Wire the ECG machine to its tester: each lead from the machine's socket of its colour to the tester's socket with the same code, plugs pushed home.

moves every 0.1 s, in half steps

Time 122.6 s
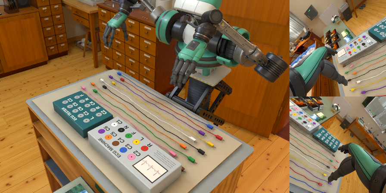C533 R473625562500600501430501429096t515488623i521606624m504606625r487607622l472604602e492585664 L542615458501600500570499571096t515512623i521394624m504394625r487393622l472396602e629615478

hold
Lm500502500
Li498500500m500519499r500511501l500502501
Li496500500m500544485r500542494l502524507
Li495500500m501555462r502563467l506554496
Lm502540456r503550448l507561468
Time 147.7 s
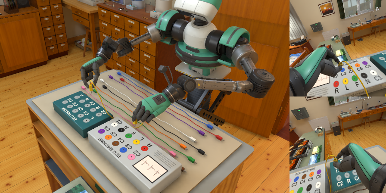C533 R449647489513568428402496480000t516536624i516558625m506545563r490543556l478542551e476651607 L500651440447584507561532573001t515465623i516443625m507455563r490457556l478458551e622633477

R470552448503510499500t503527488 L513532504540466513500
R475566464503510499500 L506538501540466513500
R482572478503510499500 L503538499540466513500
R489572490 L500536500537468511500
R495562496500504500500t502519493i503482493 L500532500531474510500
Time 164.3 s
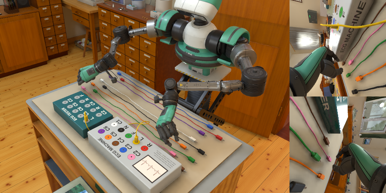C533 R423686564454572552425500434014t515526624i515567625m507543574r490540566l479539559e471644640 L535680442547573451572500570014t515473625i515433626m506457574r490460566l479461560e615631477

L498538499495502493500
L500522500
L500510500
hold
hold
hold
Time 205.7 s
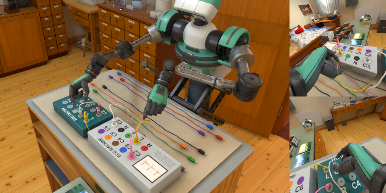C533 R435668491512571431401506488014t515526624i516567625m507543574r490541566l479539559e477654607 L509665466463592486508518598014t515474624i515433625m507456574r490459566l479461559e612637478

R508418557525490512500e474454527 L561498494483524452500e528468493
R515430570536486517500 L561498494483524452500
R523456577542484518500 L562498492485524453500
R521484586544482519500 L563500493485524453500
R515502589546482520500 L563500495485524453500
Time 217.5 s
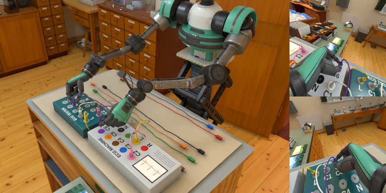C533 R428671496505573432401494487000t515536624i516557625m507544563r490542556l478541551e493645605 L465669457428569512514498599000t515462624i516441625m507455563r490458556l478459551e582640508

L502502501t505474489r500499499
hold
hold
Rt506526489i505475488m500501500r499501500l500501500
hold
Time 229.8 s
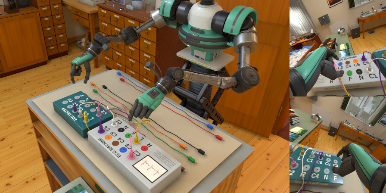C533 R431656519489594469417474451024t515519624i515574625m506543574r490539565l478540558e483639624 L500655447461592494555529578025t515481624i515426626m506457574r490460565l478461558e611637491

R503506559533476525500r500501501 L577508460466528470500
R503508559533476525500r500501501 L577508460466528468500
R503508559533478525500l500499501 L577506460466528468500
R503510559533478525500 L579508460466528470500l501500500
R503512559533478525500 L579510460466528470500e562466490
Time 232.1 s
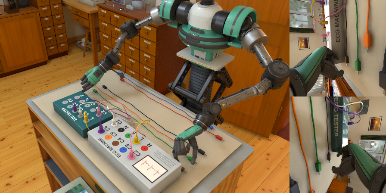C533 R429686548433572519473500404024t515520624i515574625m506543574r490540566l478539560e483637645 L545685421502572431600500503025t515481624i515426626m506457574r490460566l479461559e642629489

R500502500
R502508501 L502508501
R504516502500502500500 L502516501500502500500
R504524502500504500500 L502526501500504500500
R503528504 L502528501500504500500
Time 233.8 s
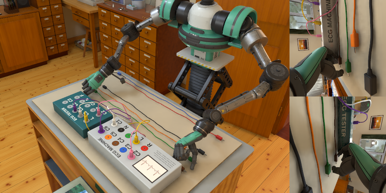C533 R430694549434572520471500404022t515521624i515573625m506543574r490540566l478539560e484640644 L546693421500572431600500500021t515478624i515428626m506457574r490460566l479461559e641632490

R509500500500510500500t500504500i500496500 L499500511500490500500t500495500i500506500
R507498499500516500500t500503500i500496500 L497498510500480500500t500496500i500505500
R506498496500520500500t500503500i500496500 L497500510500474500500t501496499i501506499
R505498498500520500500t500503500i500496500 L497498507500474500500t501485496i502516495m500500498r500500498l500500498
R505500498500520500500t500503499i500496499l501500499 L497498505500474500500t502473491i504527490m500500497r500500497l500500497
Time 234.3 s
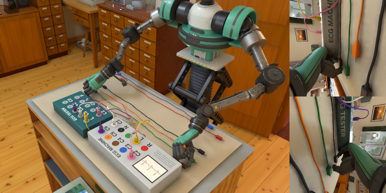C533 R432693549438572530457500410014t515526624i515568625m506543574r490540566l478539560e486643640 L546693424513572432598500520003t516467622i516441623m506457573r490460565l479461558e639637492

R505500498500520500500t501515496i502484495m500500498r500500498l501501498e501506474 L497498505500474500500i504523491m500500497r500500497l501500497e479512501
R505500498500520500500t502527491i504473490m500500497r500500497l501500497 L499500506500474500500t502487496i502512496m500500497r500500497l501499497
R504500497502520501500t503531487i505471486m500500497r500500497l501500497 L499500506500474500500t502494498i501504499m500500497r500500497
R504498497502520501500t503519493i503483493m500500497r500500497 L497500505500472500500t502498499i499501500m500500497r500500497l500500498
R505498498500522500500t503513496i502489497m500500497r500500497l501500497 L497500505501472498500t502500500i499499501m500500497r500500497l500500498
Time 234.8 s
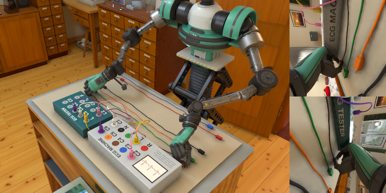C533 R433693549444572542440500420000t514535622i517557623m506543570r490540562l479539556e487645633 L546693425530572438590500543003t515467623i517442623m506457568r490460560l479460554e633641493

R505500498500522500500t503507498i500494499m500500497r500500497 L497498507501474498500t502501501i499497501m500500497l500500498
R504500497500520500500t502504499i499498500m500500497r500500497l500500498 L497498507500474500500t501500501i499499501m500499498r500499498l500499499
R504500497500518500500t502501500i499500500m500500497r500500497l500500498 L497500505500474500500m500499500r500499500l500499501
R503498499500518500500t502500500i500502500m500500497l500501498 L498500504498476499500t499502500i500497500m500500502r500499502l500500502
R503498499500514500500t502501500i500500501m500501498r500501499l500501499 L498500504498482499500t499503500m500500503
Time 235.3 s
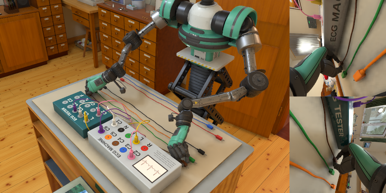C533 R434693549453572551427500432003t516533623i516560624m506543565r490540558l479540552e488647625 L546693427543572446578500563006t516468624i516439625m507456567r490459560l478460554e625644494

R503500499500510500500t501501501i500500501m500501501r499502500l500501501 L498500504500488500500i500497500m500501503r500500503l500501502
R503500499502506501500t500499501m500500503r499501502 L501498503500492500500t499504501i499496501m500500505r500501505l500501504
R502500501502504501500t499500501m500500504r500500503l500500502 Lt500503501m500500505l500501504
R502500501500502500500m500500503l500500503 L500500500500498500500m500501503r500501503l501501503
Rt499496500i499504500m500500503r500500502l500499503 Lm500500502
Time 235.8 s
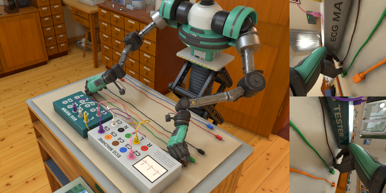C533 R435694549455572553424500435004t516533624i516560625m506544569r490541561l478540555e489648623 L546693427546572448574500567012t515472625i515434625m507457573r490460565l479461559e622645495

Rt499499500i499502500r500500502
Rt500496500i500504500m500500502r500500502
Rt500496500i500504500m500499504r500499503l501499503
Rr500499503l500500502
Rt500498500m500500502r500500502l500500502
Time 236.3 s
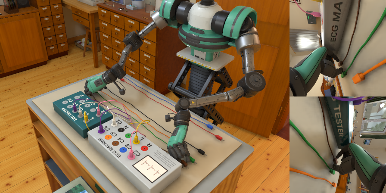C533 R435694549455572553424500435012t515527624i516566625m506543574r490540565l478539559e489648623 L546693427546572448574500567012t515472625i515434625m507457574r490460566l479461559e622645495

Rm500501501r500500501
hold
hold
hold
R502498501500496500500 L501498503500506500500
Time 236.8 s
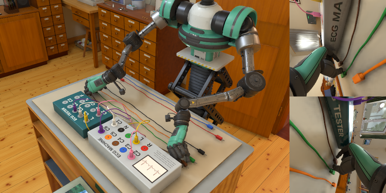C533 R435694549455572553424500435013t515527624i515566625m506544574r490540566l478539559e489648623 L546693428546572448575500567012t515473625i515434625m507457574r490460566l479461559e622645495

R503498499500494500500 L502498505501514498500
R504500500500490500500 L503498508501522498500
R507500499500488500500 L500500509500526500500
R506500501500488500500 L503500508500528500500
R504500500500490500500 L501498507500526500500
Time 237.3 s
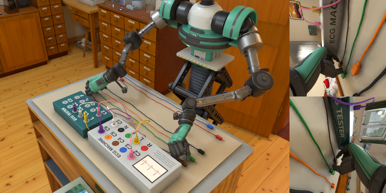C533 R436694548450572548431500428013t515527624i515566625m506544574r490540566l478539559e489647627 L546693429534572440587499549012t515472625i515434625m507457574r490460566l479461559e630643494

R504498500500492500500 L502500505500520500500
R503498499500494500500 L500500504500514500500
L501500503500508500500
R500500500 L500498500
hold
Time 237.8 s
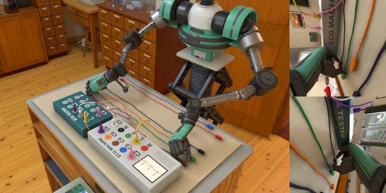C533 R436693548448572546433500425013t515527624i515566625m506544574r490540566l478539559e488647628 L546693430529572437591499541012t515472625i515434625m507457574r490460566l479461559e634642494

hold
L500498500
Rt500503500i500498500 Lt500495500i500504500
Rt500505500i500497500 Lt500494500i501505500
Ri500497500 Li501506500
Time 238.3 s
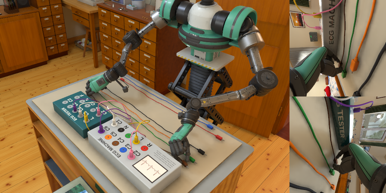C533 R436693548448572546433500425009t515531624i516565625m506544574r490540566l478539559e488647628 L546693430529572437591499541006t515468625i516438626m507457574r490460566l479461559e634642494

Rt500504500i500496500 Lt500495500i501506500
Rt500504500i500496500 Lt500495500i500506500
Ri500496500 Lt500497500i500501500
Rt500504500i500496500 Lt500492497i501509497l500499500
Rt500501500i500499500 Lt502482493i504519492m500500497r500500498l500499498
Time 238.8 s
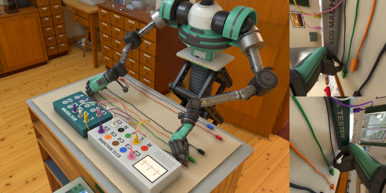C533 R436693548448572546433500425003t515534625i515560626m506544574r490540566l478539559e488647628 L546693430529572437591499541001t515465625i516441626m507456574r490460566l479461559e634642494

Rt501511496i502489496m500500498r500500499l501500499 Lt503473487i505528486r500500497
Rt502521491i504479491m500500497r500500497l501500497 Lt503473488m500500497l501500497
Rt503526488i505475488m500500497 Lt504473488m500500497r500500497
Rm500500497r500500497l501500497 Lm500500497r500500497l501500498
Rt503525489i504475488m500500497r500500497l501501497 Li504527487m500500497l500500498
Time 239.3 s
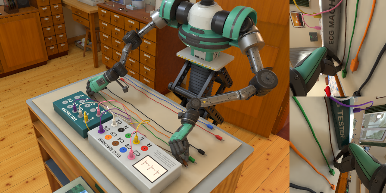C533 R436693548448572546433500425000t515537623i516559625m507544570r490540562l479539556e488647628 L546693430529572437591499541000t513464624i517442625m507456569r491460561l479461555e634642494

Rm500500497 Lt507473488m500500497r500500497l500500498
Rm500500497r500500497l500500498
Rt504525489m500500497l500500498 Lm500500497r499499497l500499498
Rm500500497r500501497l500500498
hold
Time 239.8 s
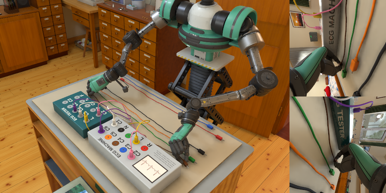C533 R436693548448572546433500425000t513537623i518558625m507544566r491540558l479540553e488647628 L546693430529572437591499541000t514464624i516443625m507456565r490460557l479460552e634642494

R502492501498500499500t507525489m500500497l500501499 L500490500m500499498r500499499l500499499
R502470501495500497500r499501499l500501499 L500466500503498504500
R499444502487504494500 L501434498506494510500e513474486
R496422503475510488500 L504404497518488522500i505526487r500498499l500499499
R496412505463514480500m500501499r500501499l500501499e482476527 L504388497528482534500
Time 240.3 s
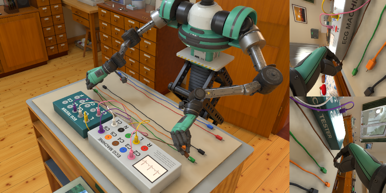C533 R436681548455581538430495429000t514537623i518558625m507544563r490541557l479541551e486645631 L546677429524580445588506547000t515464624i516442625m507455563r490458556l478458551e637637491

R497410505458516477500e485476531 L502384496533478538500
R498414504457518479500e491482524 L490390497533478538500
R498418495457518479500 L467404500533478538500
R498424481458516477500 L440426504535478539500
R500438462458516477500 L419454507535476539500
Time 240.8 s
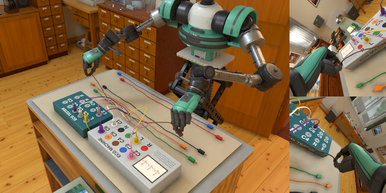C533 R437660545478597507418485445000t514537623i518558625m507545562r490542556l478542551e484641636 L536654431499597475572518567000t515464624i517442625m507455563r490457556l478458551e633632488

R503452448458516477500t508525489r500501500 L406474510532476540500
R504468436457516479500 L401484512532478540500
R506478432457518479500 L403486513532478540500
R508484428457518479500 L403486513532476540500
R508486428457516479500 L402488515532476540500
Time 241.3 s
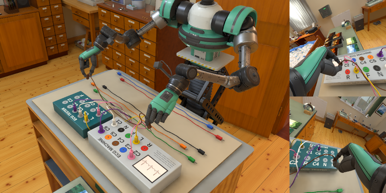C533 R439653526496596471407486465000t518536624i518558625m507545562r490543556l478542551e487644625 L508650435466594501548516586000t515464624i517442625m507455563r490457556l478458551e612636491

R508492428457516479500 L402488515532478540500
R506502432457518479500 L403496513530478539500
R505524438457518479500 L407512513530476539500
R501548452459516480500e532536489 L420538510528478538500
R498566472466514483500e532538507 L447566503523482531500e474522527
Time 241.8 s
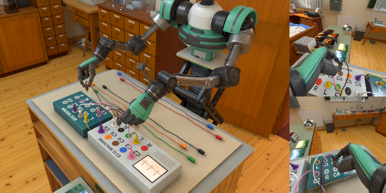C533 R440658509507577437401495483000t518536624i518558625m507545562r490543556l478542551e494651616 L483653439435574516527503596000t515464624i517442625m507455563r490457556l478458551e593637498

R496570489474510490500 L476582499515488520500
R499560497487506496500 L493570497506494510500
R500546500 L499552497t504473488i505527487
R500526500 L501530498
R500514500500500500500 L501516498
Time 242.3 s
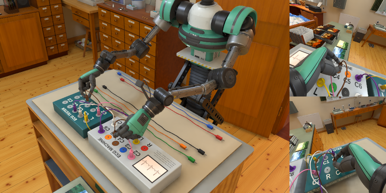C533 R440671508507571430401497488000t518536624i518558625m507545562r490543556l478542551e499657618 L481667439430569516523500597000t514464624i516443625m507455563r490457556l478458551e591641502

hold
R500500500 L500502500
hold
hold
R499504502503500504500 L502506501504500497500
R497510501505500507500t503526489i503476489 L503512504505500494500
